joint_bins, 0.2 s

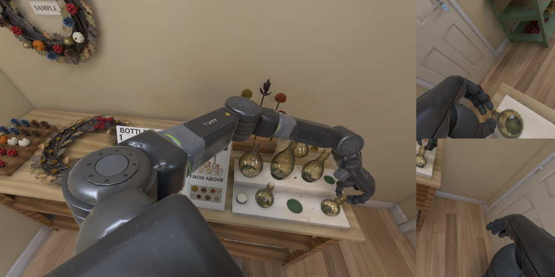R joints -54 65 67 127 83 -71 3, 302 -441 1084, 0 0 -100, 98 20 0, 96, tips 15 -12 123, 21 106 124, 4 106 125, -13 107 122, -28 104 102. L joints 76 17 -91 61 101 -47 -35, 562 -4 934, 0 1 -100, -33 94 1, 13, tips 15 -33 123, 24 -62 125, 7 -61 125, -10 -43 56, -22 -42 51. Torso joints 387. Base. Head 53 46. Camera 40 61 1481, 42 56 -71, 79 -61 0

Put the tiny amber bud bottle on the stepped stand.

128 128 128 128 128 128 128 255 128 128 128 128 128 128 128 128 128 128 128 128 128 128 128 129 128 125 130 123 132 139 0 128 128 128 128 128 128 128 128 128 128 128 128 128 128 128 128 128 128 128 128 128
